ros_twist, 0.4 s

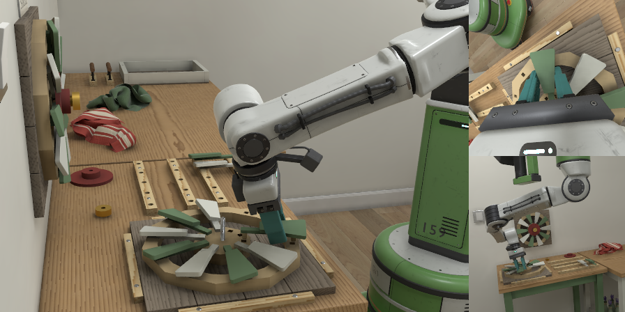R 755 -34 61, -36 9 -93, 78 58 -25, 32. Base. Camera 1448 435 483, -73 -60 -33, -64 77 2

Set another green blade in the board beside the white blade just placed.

twist: {linear: {x: 0.004, y: -0.002, z: -0.014}, angular: {x: 0.02, y: 0.01, z: 0.00}}
gripper: {position: 0.010}
cmd_vel: {linear: {x: 0.000, y: 0.000}, angular: {z: 0.000}}
